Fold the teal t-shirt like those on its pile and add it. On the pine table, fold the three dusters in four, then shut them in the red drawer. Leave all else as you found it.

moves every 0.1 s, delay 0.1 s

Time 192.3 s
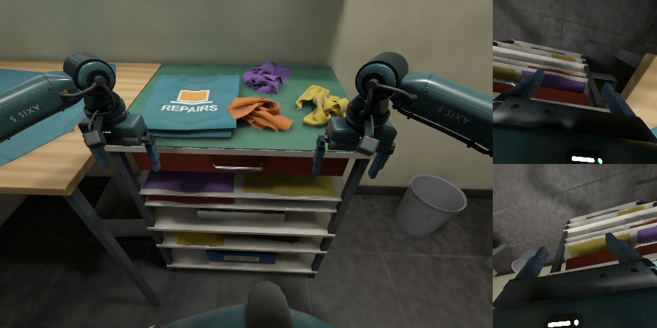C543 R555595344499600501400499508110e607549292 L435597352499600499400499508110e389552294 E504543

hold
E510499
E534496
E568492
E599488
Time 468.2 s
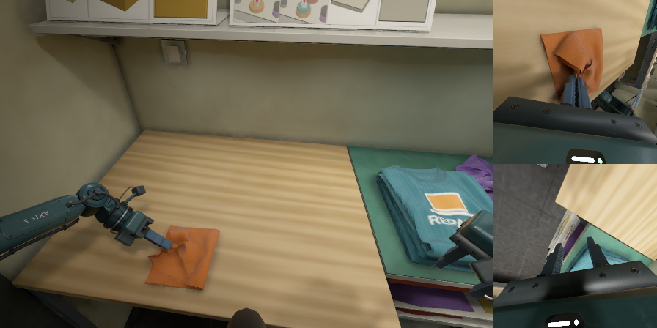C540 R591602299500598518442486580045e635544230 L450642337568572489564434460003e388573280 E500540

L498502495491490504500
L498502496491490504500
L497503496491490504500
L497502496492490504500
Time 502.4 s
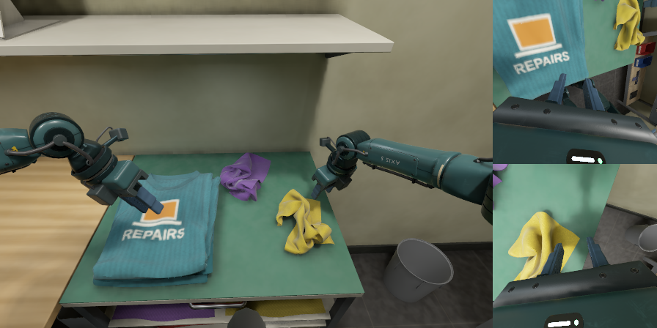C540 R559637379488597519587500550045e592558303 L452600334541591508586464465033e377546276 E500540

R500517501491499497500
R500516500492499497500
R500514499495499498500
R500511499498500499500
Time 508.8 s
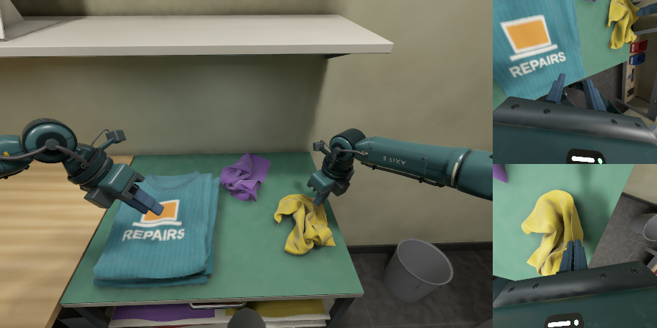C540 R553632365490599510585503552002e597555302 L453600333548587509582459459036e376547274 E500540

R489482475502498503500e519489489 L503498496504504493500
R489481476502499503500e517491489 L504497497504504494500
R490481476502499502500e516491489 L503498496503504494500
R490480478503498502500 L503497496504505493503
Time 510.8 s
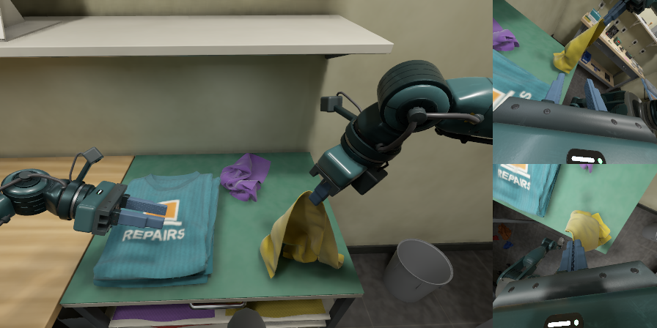C540 R532578323473595518577510562002e616532287 L462593324593536504518464409039e371556261 E500540

R494469496 L503498497507502495500
R495469496499499501500 L503498497507503495500
R495469496499499501500 L503499497507503494500
R495468496 L503498498507502494500
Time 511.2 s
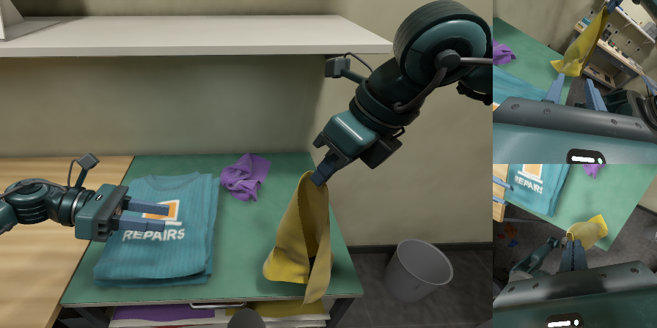C540 R530564321471594517576512563002e615527287 L464593323596527504512473404039e372558260 E500540

R495467497500499502500e495484500 L502498498507502494500
R496467497 L502498497507502494500
R496467497 L502499497507502495500
R497467498500500501500 L503498498507502495500
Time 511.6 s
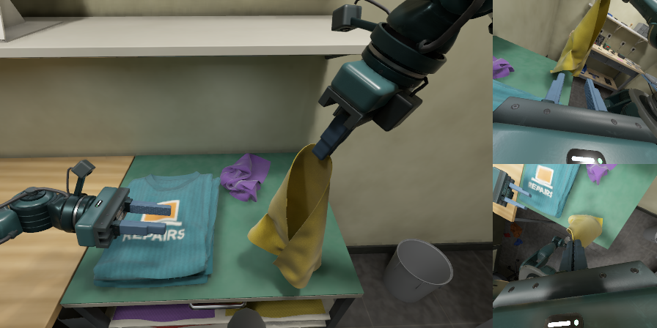C540 R528550319469594517575513564002e612520287 L465592321598518503507483402039e372561259 E500540

R497465498500499502500 L503498498507502494500
R497464498 L502499497507502494500
R498464499500499501500 L501498498507502495500e502504502
R498466500 L501498498507502495500
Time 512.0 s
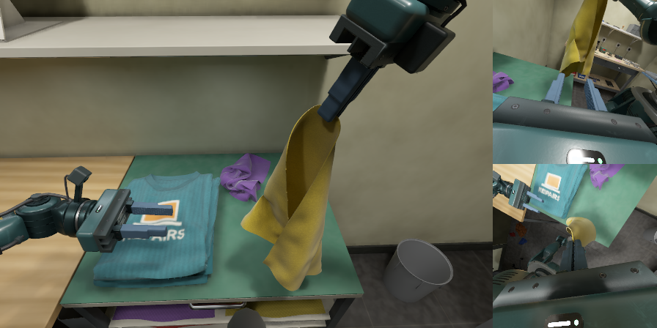C540 R527534319467593516574515565002e609514288 L466591320600509502502493400039e373564259 E500540

R499474500500500501500 L502499498505502496500
R500484499 L501500499503501497500
R500493500
L500500500
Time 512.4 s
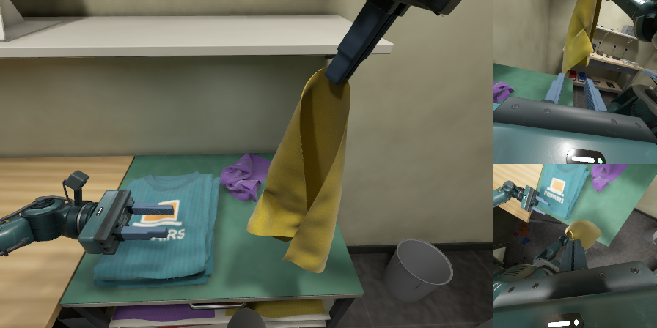C540 R526524318466593516574516565002e606509288 L466591320600503500500500400039e374565259 E500540

hold
hold
hold
hold
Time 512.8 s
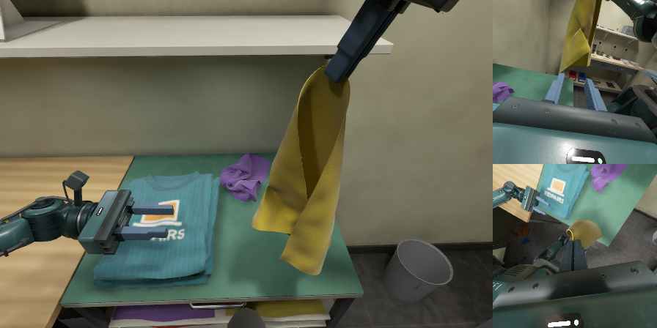C540 R526524319466593516574516565002e606509288 L466591320600503500500500400039e374565259 E500540

hold
hold
hold
hold
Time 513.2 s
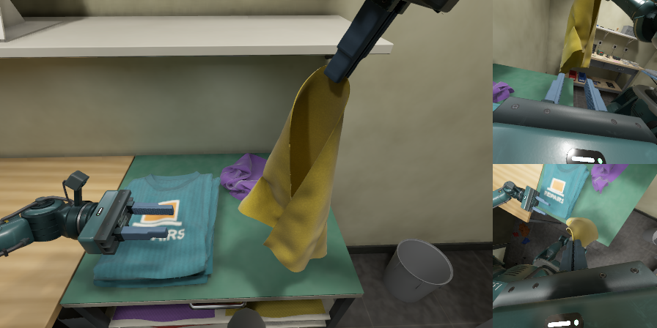C540 R526524319466593516574516565002e606509288 L466591320600503500500500400039e374565259 E500540

hold
hold
hold
hold
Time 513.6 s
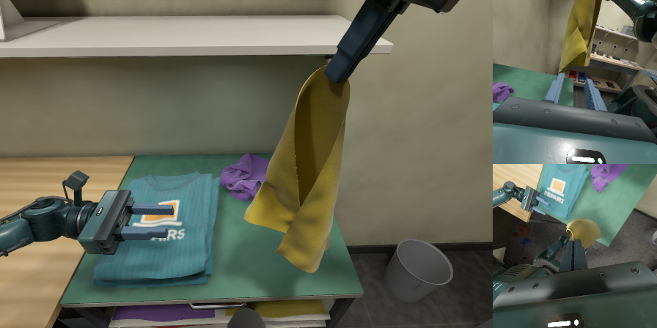C540 R526524319466593516574516565002e606509288 L466591320600503500500500400039e374565259 E500540

hold
hold
hold
hold
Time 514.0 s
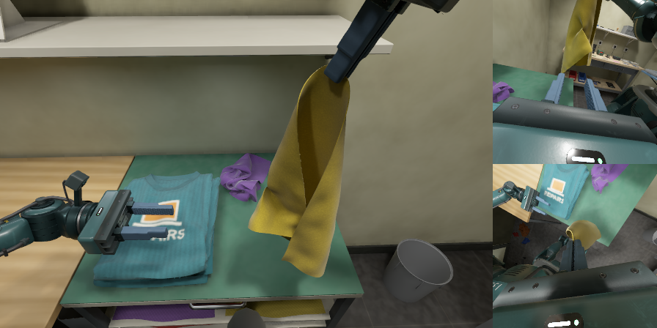C540 R526524319466593516574516565002e606509288 L466591320600503500500500400039e374565259 E500540

hold
hold
hold
hold
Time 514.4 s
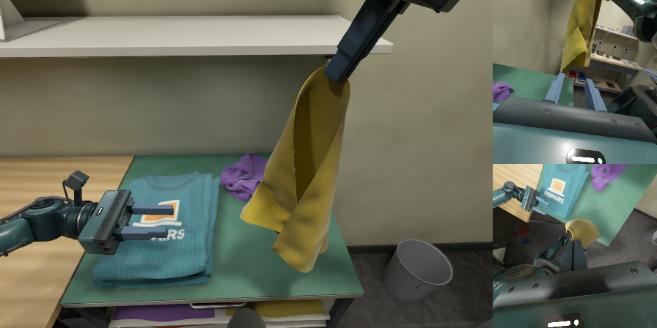C540 R526524319466593516574516565002e606509288 L466591320600503500500500400039e374565259 E500540

hold
hold
hold
hold
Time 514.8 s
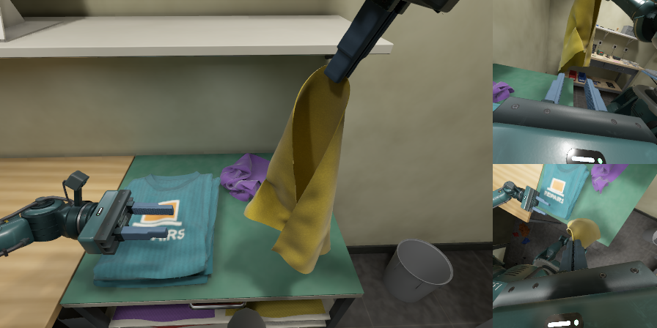C540 R526524319466593516574516565002e606509288 L466591320600503500500500400039e374565259 E500540

hold
hold
hold
hold
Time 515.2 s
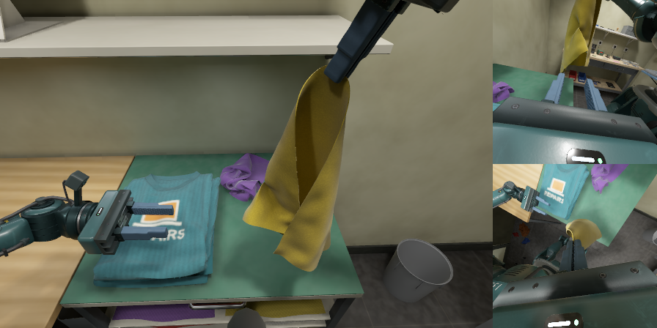C540 R526524319466593516574516565002e606509288 L466591320600503500500500400039e374565259 E500540

hold
hold
hold
hold
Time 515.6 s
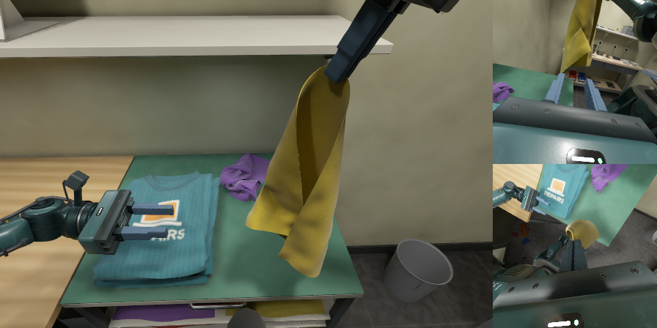C540 R526524319466593516574516565002e606509288 L466591320600503500500500400039e374565259 E500540

hold
hold
hold
hold
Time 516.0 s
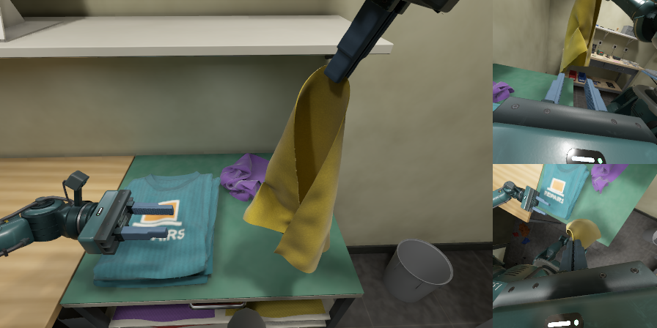C540 R526524319466593516574516565002e606509288 L466591320600503500500500400039e374565259 E500540

hold
hold
hold
hold
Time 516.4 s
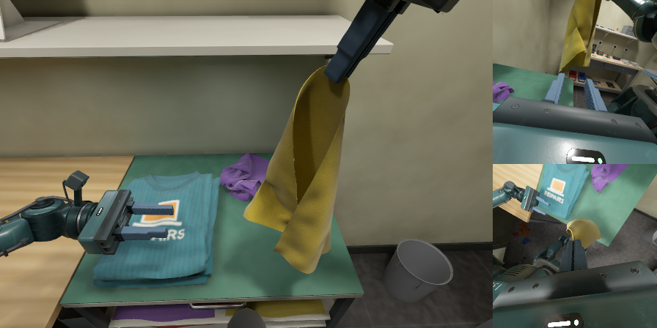C540 R526524319466593516574516565002e606509288 L466591320600503500500500400039e374565259 E500540

hold
hold
hold
hold
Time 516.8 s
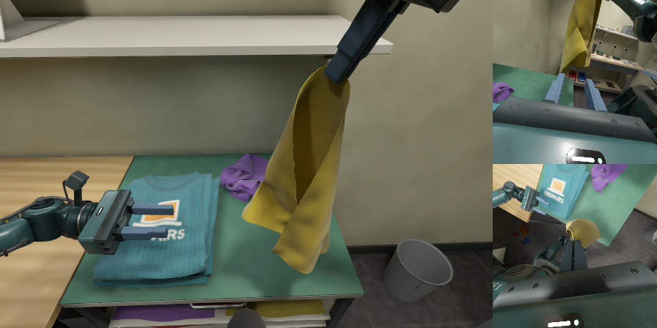C540 R526524319466593516574516565002e606509288 L466591320600503500500500400039e374565259 E500540

hold
hold
hold
hold
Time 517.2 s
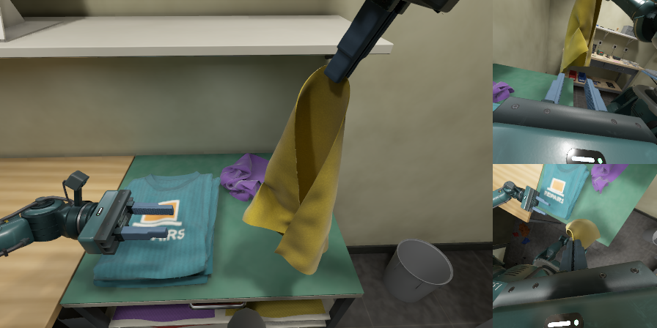C540 R526524319466593516574516565002e606509288 L466591320600503500500500400039e374565259 E500540

hold
hold
hold
hold
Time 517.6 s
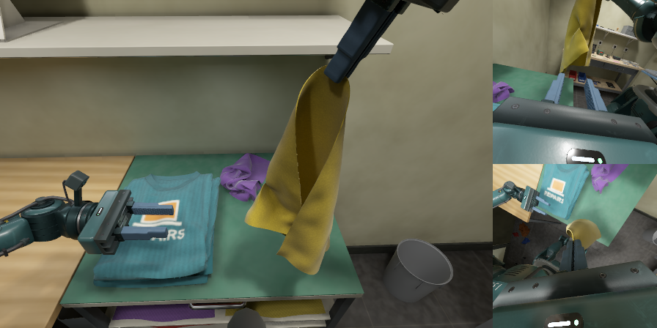C540 R526524319466593516574516565002e606509288 L466591320600503500500500400039e374565259 E500540

hold
hold
hold
hold
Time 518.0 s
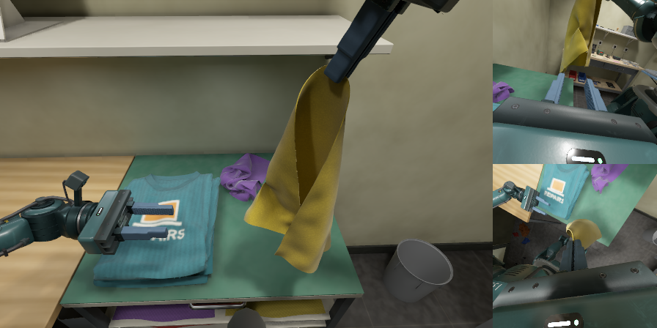C540 R526524319466593516574516565002e606509288 L466591320600503500500500400039e374565259 E500540

hold
hold
hold
hold
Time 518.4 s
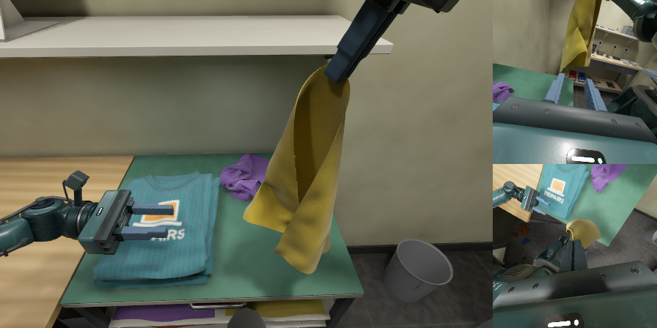C540 R526524319466593516574516565002e606509288 L466591320600503500500500400039e374565259 E500540

hold
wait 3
L505501498500501500500
L512503496500502500497
L523506494500503500500
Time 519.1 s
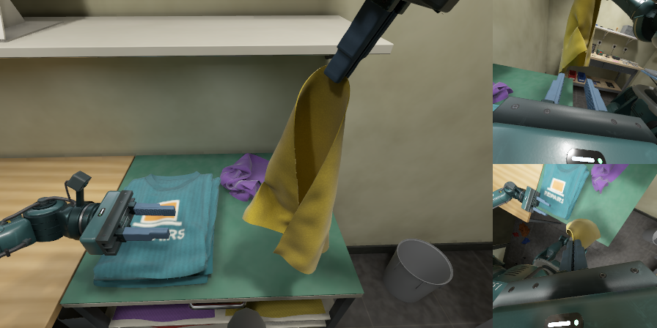C540 R526524319466593516574516565002e606509288 L468591319600503499499500400039e374566260 E500540

L532508491500503500500
L535509490500504500500
L532509491500504500500
L531507492500504500500e512510515
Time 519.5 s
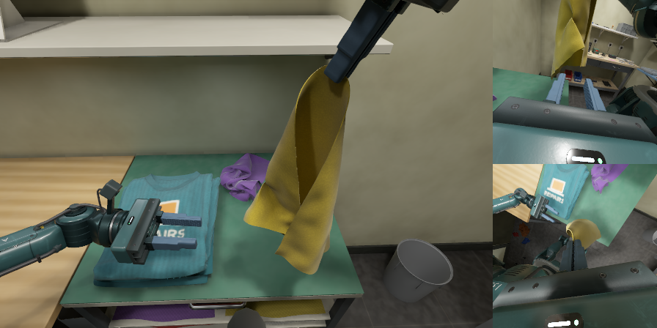C540 R526524319466593516574516565002e606509288 L481595316600503494494500400036e378572264 E500540

L530506492500504501497
L528505493500504501500
L526503494500504500500
L524501495
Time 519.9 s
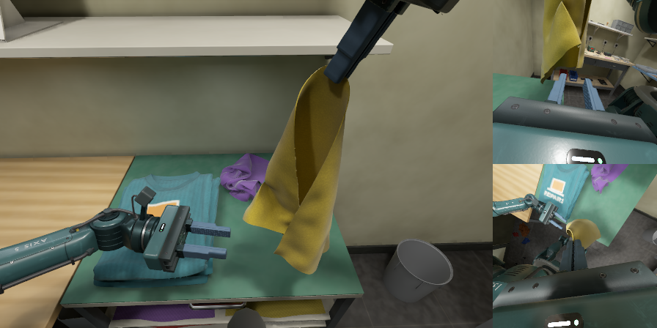C540 R526524319466593516574516565002e606509288 L494597312599504487487500401033e384576271 E500540

L523500496500501500500
L521500496
L520500497
L520500497
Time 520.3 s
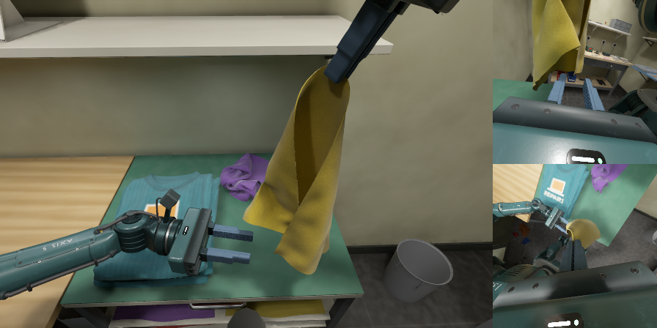C540 R526524319466593516574516565002e606509288 L504598310599504485485500401033e389580275 E500540

L519500497
L518500497
L517500498
L516500499
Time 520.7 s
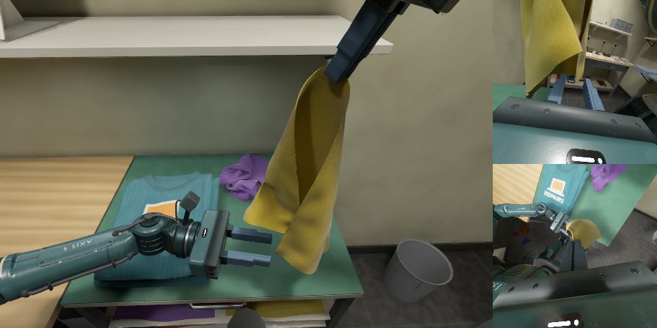C540 R526524319466593516574516565002e606509288 L513598309599504486486500401033e394583279 E500540

L513500499
L509500499
L505500500
hold
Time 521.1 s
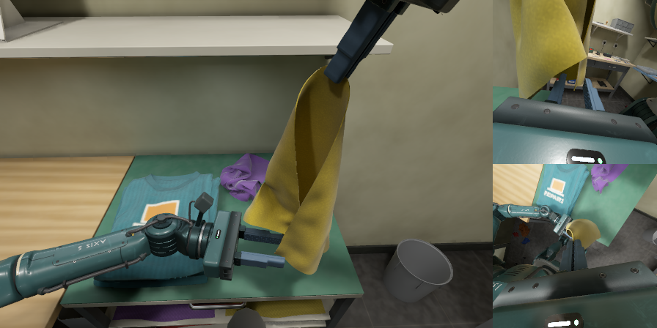C540 R526524319466593516574516565002e606509288 L518598308599504485485500401033e398584282 E500540

hold
L500500500
hold
L500500500500500500497
hold
L500500500500500500493
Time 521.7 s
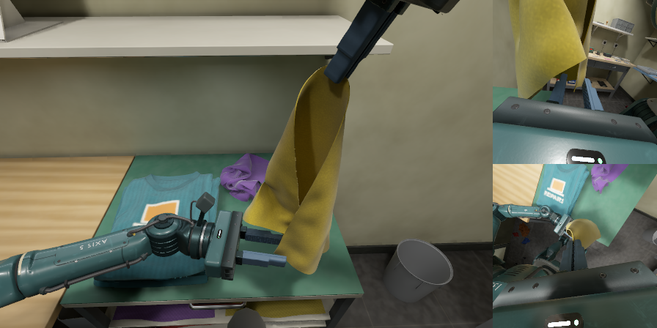C540 R526524319466593516574516565002e606509288 L518598309599504486486500401030e398584282 E500540

hold
L500500499500500500493
hold
L500500500
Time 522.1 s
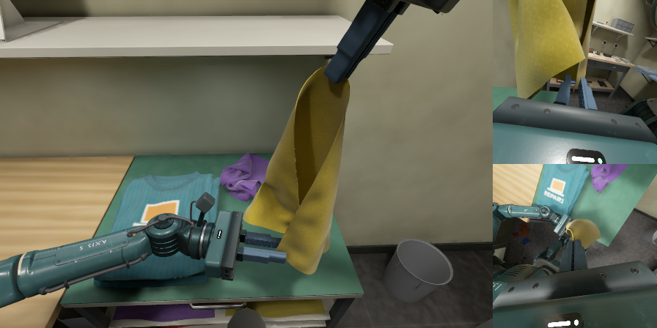C540 R526524319466593516574516565002e606509288 L518598308599504486486500401016e398584282 E500540

L500500500500500500494
hold
L500500500500500500496
hold
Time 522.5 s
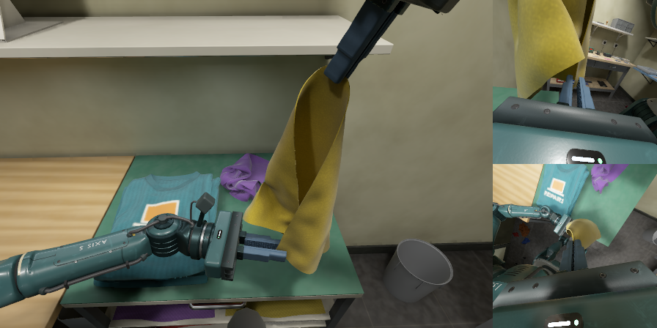C540 R526524319466593516574516565002e606509288 L518598308599504486486500401006e398584282 E500540

hold
hold
L500500500500500500495
hold
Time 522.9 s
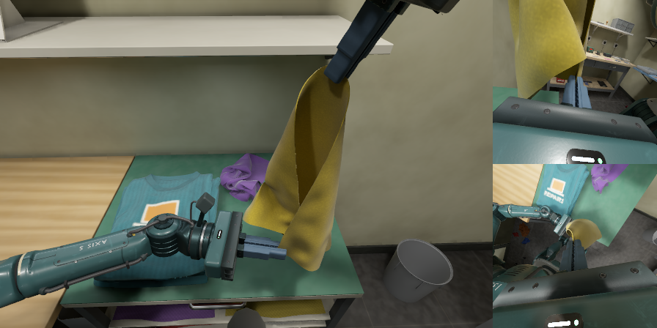C540 R526524319466593516574516565002e606509288 L518598308599504486486500401002e398584282 E500540

hold
hold
hold
hold
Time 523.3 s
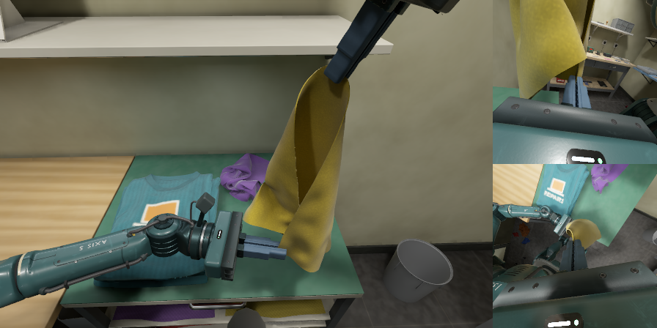C540 R526524319466593516574516565002e606509288 L518598308599504486486500401002e398584282 E500540

hold
hold
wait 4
R500500500499502501500 L497498499500500501500
R500500500497504501500 L493496499501500503500
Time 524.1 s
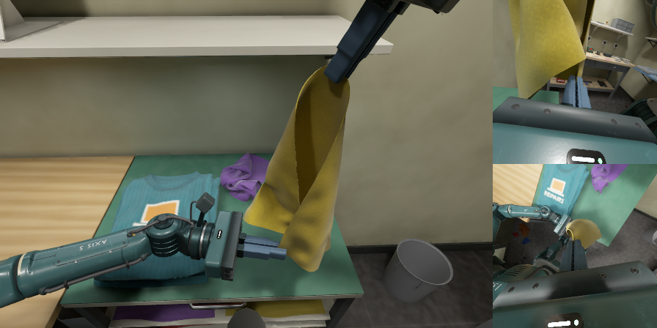C540 R526524319466593516574516565002e606509288 L518598308599504486486500401002e398584282 E500540

R500501499496509501500 L487494500501499505500
R500501498494513502500e502495496 L482492500501499507500e481473503
R500501498494514502500 L480491499501499509500
R501502499494514502500 L480490499501499509500
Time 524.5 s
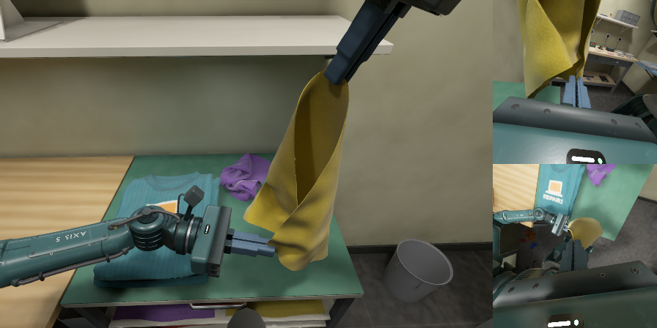C540 R526525318466593514583522551002e606508287 L512595308598513487487500401002e393577282 E500540

R500503498494514503500 L480490500501499508500
R500502498494515503500 L480490500501499508500
R500503498493515502500 L481490499502499509500
R500503498493514502500 L482489500502499509500
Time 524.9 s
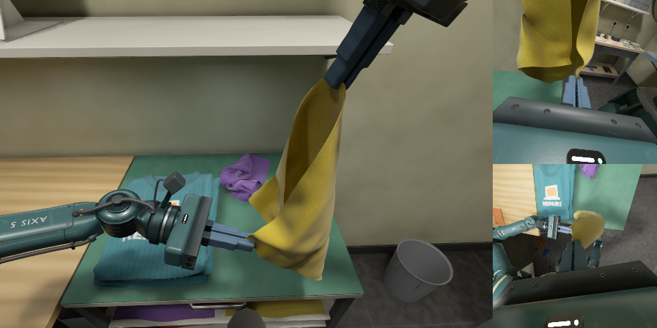C540 R526526317466593513591530529002e607508286 L503590308596526490489501401002e385564281 E500540

R500503498494514502500 L482489500501499508500
R500504498494515502500 L481489500501499509500
R500504498494514502500 L482489499501498509500
R500504498493514502500 L482489500501498508500
